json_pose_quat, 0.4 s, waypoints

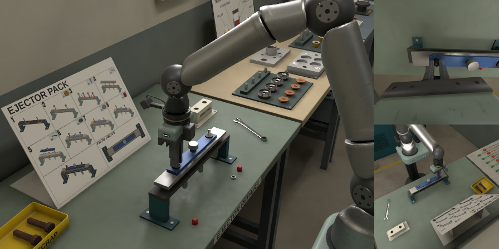R 514 46 140, 0 0 -100, 12 -99 0, 12. Camera 11 841 795, 44 -74 -50, -86 -52 1
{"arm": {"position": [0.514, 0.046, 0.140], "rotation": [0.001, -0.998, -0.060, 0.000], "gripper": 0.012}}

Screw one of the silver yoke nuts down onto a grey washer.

{"arm": {"position": [0.515, 0.045, 0.140], "rotation": [0.001, -0.935, 0.355, 0.000], "gripper": 0.007}}
